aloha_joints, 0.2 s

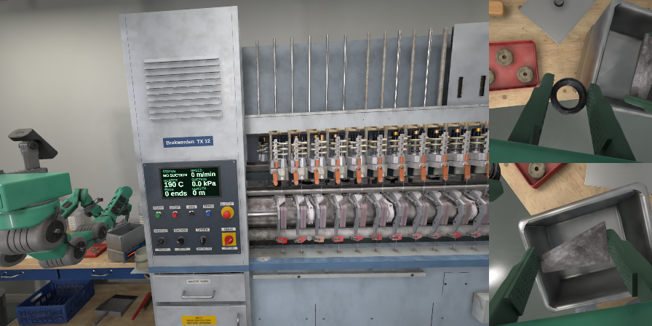R joints -15 38 35 38 154 123 -94, 637 5 1137, 11 33 -94, 95 -32 0, 79. L joints -11 12 49 63 140 122 -46, 620 112 1162, 42 -11 -90, -26 -96 0, 39. Torso joints 422. Base. Camera -521 -989 1683, 99 9 -13, 9 -100 -4
[-0.185, 0.212, 0.852, 1.099, 2.443, 2.126, -0.803, 0.37, -0.260, 0.667, 0.610, 0.655, 2.696, 2.141, -1.649, 0.76, 0.422, 0.000, 0.000, 0.000]

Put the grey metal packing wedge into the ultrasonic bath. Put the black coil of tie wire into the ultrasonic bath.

[-0.186, 0.232, 0.837, 1.087, 2.459, 2.105, -0.792, 0.28, -0.262, 0.732, 0.564, 0.603, 2.721, 2.116, -1.683, 0.67, 0.422, 0.000, 0.000, 0.000]
